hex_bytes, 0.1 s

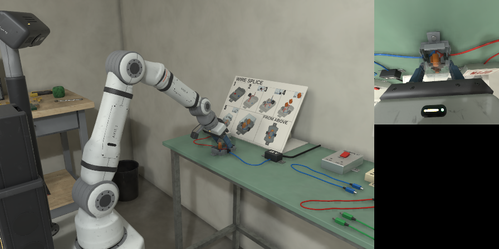R 143 496 1270, 46 82 34, -61 1 80, 58. Base. Camera 534, -1 31 95, 100 3 0

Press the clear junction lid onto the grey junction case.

800800800800800800504800800800
